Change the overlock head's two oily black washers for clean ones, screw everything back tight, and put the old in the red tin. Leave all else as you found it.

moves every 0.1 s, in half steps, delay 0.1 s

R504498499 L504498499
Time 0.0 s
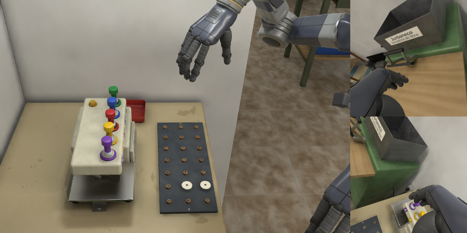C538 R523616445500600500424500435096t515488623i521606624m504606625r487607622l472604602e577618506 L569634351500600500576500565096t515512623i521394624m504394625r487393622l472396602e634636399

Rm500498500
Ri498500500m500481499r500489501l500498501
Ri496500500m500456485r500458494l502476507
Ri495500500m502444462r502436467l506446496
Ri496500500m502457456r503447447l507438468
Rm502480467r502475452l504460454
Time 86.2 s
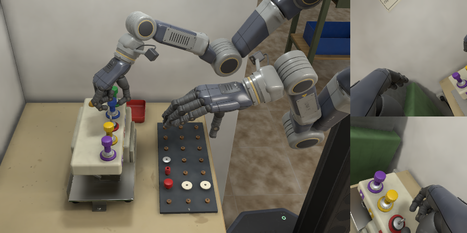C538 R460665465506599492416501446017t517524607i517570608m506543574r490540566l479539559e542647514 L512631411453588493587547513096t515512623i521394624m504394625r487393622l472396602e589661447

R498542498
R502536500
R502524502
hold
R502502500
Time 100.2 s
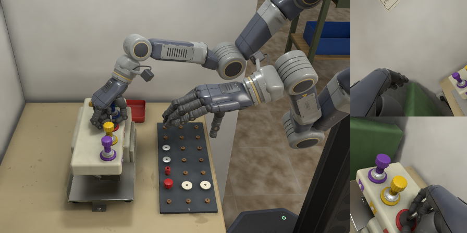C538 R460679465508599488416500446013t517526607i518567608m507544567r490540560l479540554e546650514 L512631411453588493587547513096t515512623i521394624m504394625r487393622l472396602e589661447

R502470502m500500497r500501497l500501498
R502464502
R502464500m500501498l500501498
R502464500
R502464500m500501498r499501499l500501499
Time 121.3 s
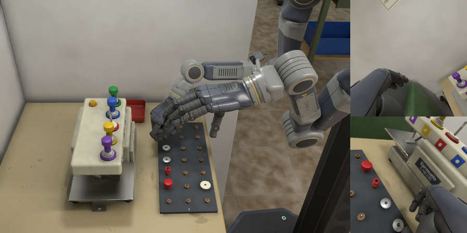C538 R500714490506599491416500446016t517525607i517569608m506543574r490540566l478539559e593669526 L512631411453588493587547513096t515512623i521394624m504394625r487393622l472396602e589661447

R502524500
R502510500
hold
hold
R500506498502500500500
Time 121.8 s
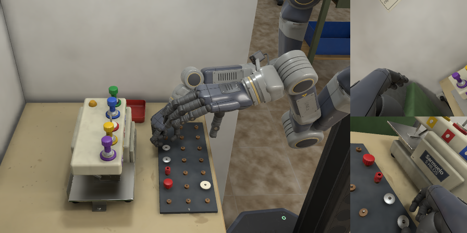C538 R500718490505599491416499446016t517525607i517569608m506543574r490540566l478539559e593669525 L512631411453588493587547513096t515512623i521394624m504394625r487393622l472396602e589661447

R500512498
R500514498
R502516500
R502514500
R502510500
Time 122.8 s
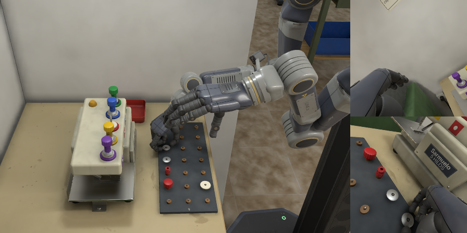C538 R499723490506599491416500446012t517527607i518566608m506543574r490540566l478539559e593669526 L512631411453588493587547513096t515512623i521394624m504394625r487393622l472396602e589661447

Ri500495500
Rt500502500i500495500
Rt500499499i500498499
Rt500502498i501497498m500500498r500500498l501500499
Rm500500497r500500497l501500497
Rt500505498i500495498m500500497
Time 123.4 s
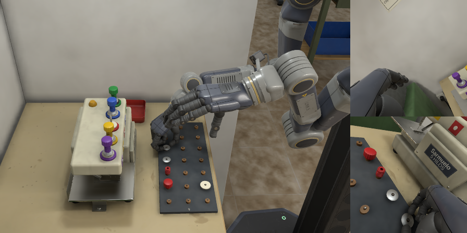C538 R499723490506599491416500446010t517528606i518563608m506543574r490540566l479539559e593669526 L512631411453588493587547513096t515512623i521394624m504394625r487393622l472396602e589661447

Ri500494498m500500497r500500497
Rt500505498i501493498m500500497r500500497l500500498
Ri501492497m500500497l500500498
Rt500506497m500500497r500500497l500500498
R502498500m500500497r500500497l501501498
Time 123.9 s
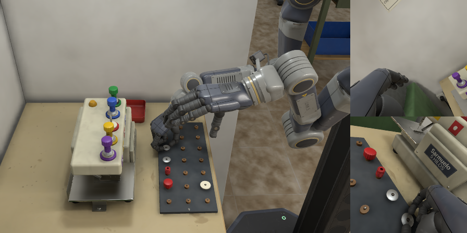C538 R499722490505599491416500446009t518529607i518563608m506543569r490540561l479540555e593669526 L512631411453588493587547513096t515512623i521394624m504394625r487393622l472396602e589661447

R502490500
R502480500m500500497r500501498l500501498
R502470500
R502462500
R500452500m500501498r500501499l500501499
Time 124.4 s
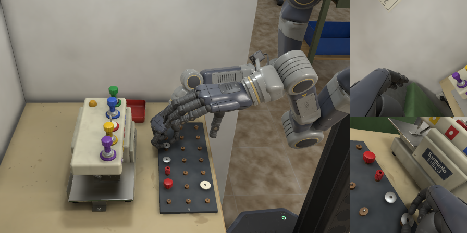C538 R500719490506599491416500446009t518529607i518563608m506544565r490541558l479541552e593669526 L512631411453588493587547513096t515512623i521394624m504394625r487393622l472396602e589661447

R500442500
R502426500
R502410500m500501500r499501499
R500400498
R498394498
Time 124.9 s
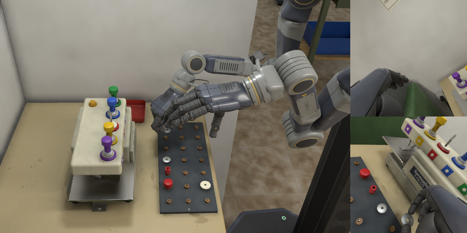C538 R499697490505600491416500446010t518529607i518563608m506545563r490542557l478542551e588669526 L512631411453588493587547513096t515512623i521394624m504394625r487393622l472396602e589661447

R494394494
R485396489e423484518
R473402482
R460414475
R445432462500498500500
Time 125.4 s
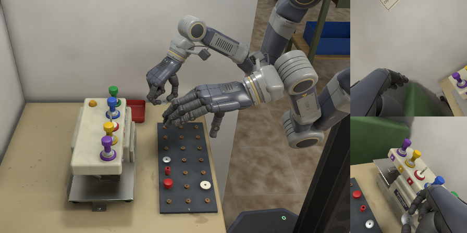C538 R495671488505600492416500446010t518529607i518563608m506545563r490542556l478542551e572665529 L512631411453588493587547513096t515512623i521394624m504394625r487393622l472396602e589661447

R431452455
R420474448
R416492446
R418504448
R424512451
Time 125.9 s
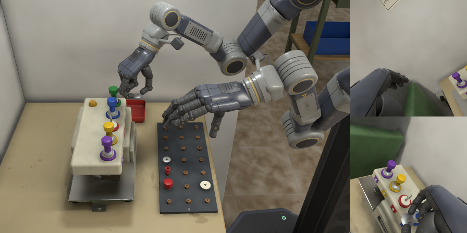C538 R473661473506599492416501445010t518529607i518563608m506545563r490542556l478542551e545651525 L512631411453588493587547513096t515512623i521394624m504394625r487393622l472396602e589661447

R439520462
R456528473
R477528486
R492524495
R500514500
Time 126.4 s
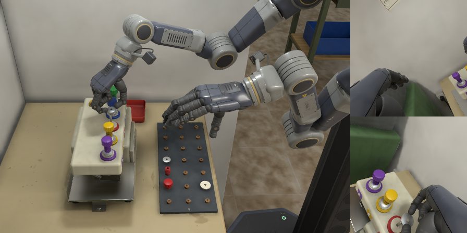C538 R460666465506599492416500445010t518529607i518563608m506545563r490542556l478542551e540646520 L512631411453588493587547513096t515512623i521394624m504394625r487393622l472396602e589661447

R502504500
hold
hold
R502504500
R502506500
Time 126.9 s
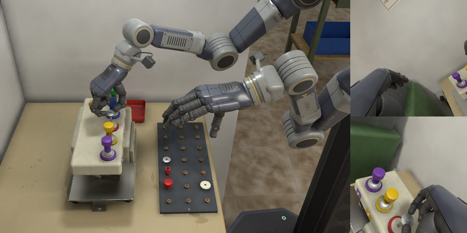C538 R460668465505600492416500445010t518529607i518563608m506545563r490542556l478542551e540646520 L512631411453588493587547513096t515512623i521394624m504394625r487393622l472396602e589661447

R502508502
R502508502t499505498i502492496r500501499
R502514500
R504518500
R504522500
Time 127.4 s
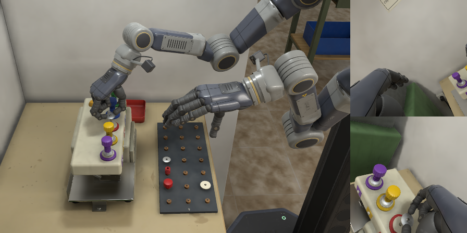C538 R460672465505600492416500445010t517529607i518563608m506545563r490543556l478542551e542647520 L512631411453588493587547513096t515512623i521394624m504394625r487393622l472396602e589661447

R502522500500502500500
R502520500
R502518500500500500500
R502514500
R502508500t500505497i500494497
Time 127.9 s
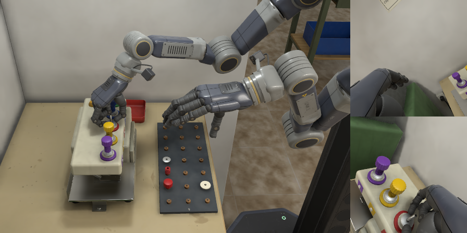C538 R460677465506599492416500446010t517529607i519563608m506545563r490543556l478542551e543649520 L512631411453588493587547513096t515512623i521394624m504394625r487393622l472396602e589661447

Rt500502499i500498499
Rt500499500i500501500
Rt500497500i501502500
Rt500495501i500504500
Rt499495500i499506500m500500501r500500501l500500501
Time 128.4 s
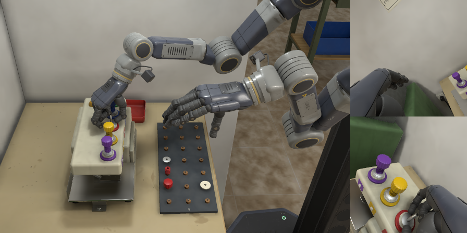C538 R459678465506599492416500446013t517526607i519565608m506545563r490543556l478542551e543649520 L512631411453588493587547513096t515512623i521394624m504394625r487393622l472396602e589661447

Rt500497500m500499505r500500503l501498503
Rt500498499m500500506r500499504l500499503
Rt501500499m500500506r500498507l501498505
Rm500500506r500499504l500499503
Rt500501500m500499505r500501504l500500503
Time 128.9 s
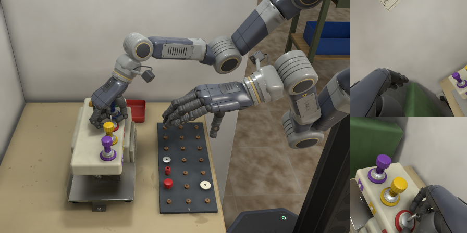C538 R460678465506599492416500446018t517524606i517570608m506545570r490541562l479540556e543649520 L512631411453588493587547513096t515512623i521394624m504394625r487393622l472396602e589661447

Rm500499504r500500502l500500502
Rr500500502l501499502
R502496502l501499502
R502488502r500499501
R502478500r500499501
R504464500
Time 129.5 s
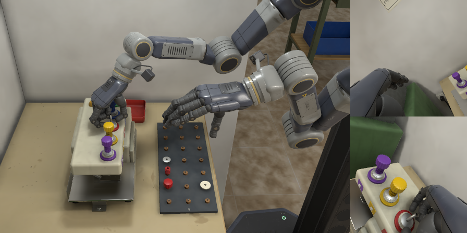C538 R460677465506599492416500446017t517524607i517570608m506544574r490541565l479539559e543649520 L512631411453588493587547513096t515512623i521394624m504394625r487393622l472396602e589661447

R504452500r500500501
R502446500
R504448500
R516458503
R533470510
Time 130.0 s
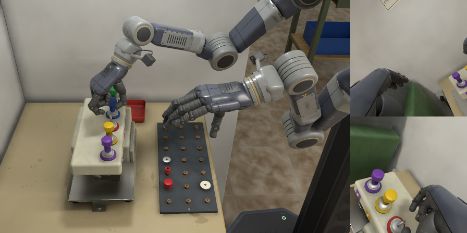C538 R460665465505599492416500446017t517524606i517570608m506544574r490540566l479539560e540645520 L512631411453588493587547513096t515512623i521394624m504394625r487393622l472396602e589661447

R555482516
R574490519e534534524
R588496524e546540525
R596502525
R594518523
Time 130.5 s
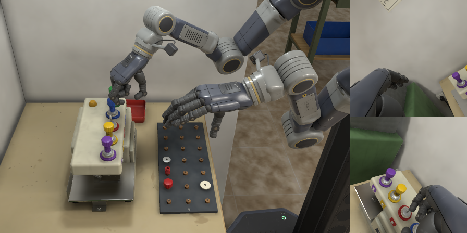C538 R478660470505600491416499446017t517524606i517570608m506544574r490540566l479539560e551656525 L512631411453588493587547513096t515512623i521394624m504394625r487393622l472396602e589661447

R586536522
R570560519
R555580514
R539594509
R524600504
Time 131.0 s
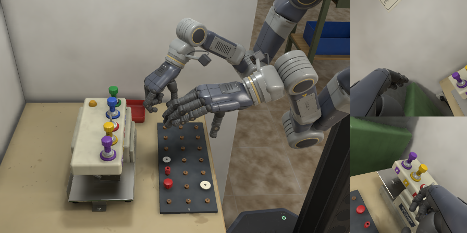C538 R497673475505599491416500446017t517524606i517570608m506544574r490540566l479539560e571665527 L512631411453588493587547513096t515512623i521394624m504394625r487393622l472396602e589661447

R512604503
R506604502
R502598500
R502590500
R502574500498500500500
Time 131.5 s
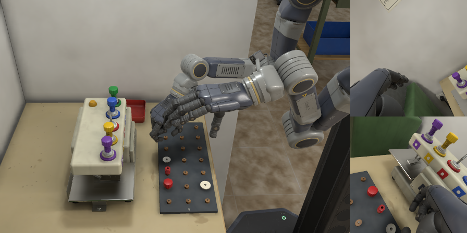C538 R500704476506599492416500446017t517524606i517570608m506544574r490540566l479539560e588669526 L512631411453588493587547513096t515512623i521394624m504394625r487393622l472396602e589661447

R502560500
R502540502
R502526500
R502512500
hold
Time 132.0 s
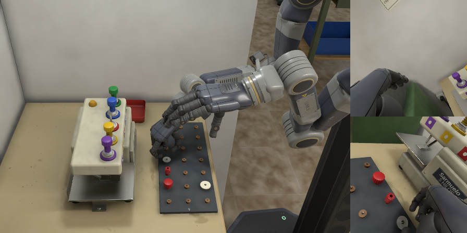C538 R500718476506599491416500446017t517524606i517570608m506544574r490540566l479539560e589669526 L512631411453588493587547513096t515512623i521394624m504394625r487393622l472396602e589661447

hold
hold
R500506500502500502500
R500512500
R500516500
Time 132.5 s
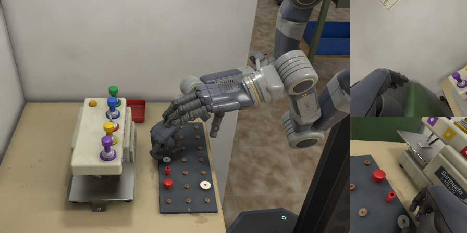C538 R500719476505600492416500446017t517524606i517570608m506544574r490540566l479539560e589669526 L512631411453588493587547513096t515512623i521394624m504394625r487393622l472396602e589661447

R502518500
R502514500
R502508500
R502504500
hold
